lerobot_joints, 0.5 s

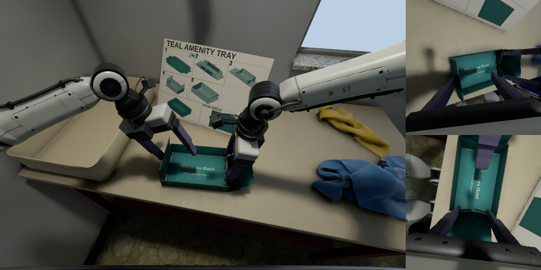R joints 110 27 -126 111 -80 51 -9, 406 -83 58, 2 15 -99, 99 -10 0, 87. L joints 66 42 -68 109 87 -81 57, 421 81 100, -4 -39 -92, -9 -92 39, 102. Torso joints 355. Base. Head 0 50. Camera 146 1 519, 64 0 -77, 0 -100 0
{"right_j1.pos": 109.7, "right_j2.pos": 27.1, "right_j3.pos": -126.1, "right_j4.pos": 111.1, "right_j5.pos": -80.3, "right_j6.pos": 50.9, "right_j7.pos": -8.9, "right_grip.pos": 68, "left_j1.pos": 66.4, "left_j2.pos": 41.8, "left_j3.pos": -68.5, "left_j4.pos": 108.7, "left_j5.pos": 87.5, "left_j6.pos": -81.0, "left_j7.pos": 57.0, "left_grip.pos": 80, "t1.pos": 354.9, "forward.pos": 0.0, "left.pos": 0.0, "turn_left.pos": 0.0, "pan.pos": 0.1, "tilt.pos": 50.5}

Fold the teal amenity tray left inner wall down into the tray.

{"right_j1.pos": 109.1, "right_j2.pos": 26.7, "right_j3.pos": -126.4, "right_j4.pos": 110.6, "right_j5.pos": -80.3, "right_j6.pos": 50.9, "right_j7.pos": -9.3, "right_grip.pos": 68, "left_j1.pos": 74.3, "left_j2.pos": 41.4, "left_j3.pos": -72.5, "left_j4.pos": 108.7, "left_j5.pos": 85.8, "left_j6.pos": -92.5, "left_j7.pos": 59.9, "left_grip.pos": 31, "t1.pos": 354.4, "forward.pos": -0.1, "left.pos": 0.0, "turn_left.pos": 0.0, "pan.pos": 0.1, "tilt.pos": 50.4}
